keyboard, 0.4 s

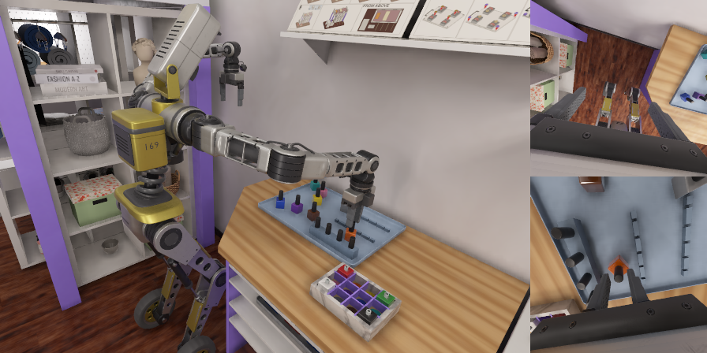R 316 551 844, 0 100 0, 75 0 66, 30. L -133 294 1365, 0 100 0, 69 0 -72, 110. Base. Camera 628, 2 43 90, 100 -5 0

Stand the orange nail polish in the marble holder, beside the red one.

R> f9
